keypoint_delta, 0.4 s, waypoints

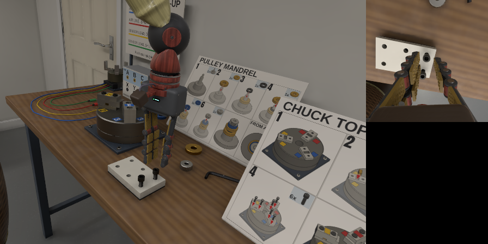R -25 319 501, -1 100 0, 87 0 -49, 26. Camera 408, 5 41 91, 99 -11 0

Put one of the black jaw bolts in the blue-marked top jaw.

R499529499524500488479499514
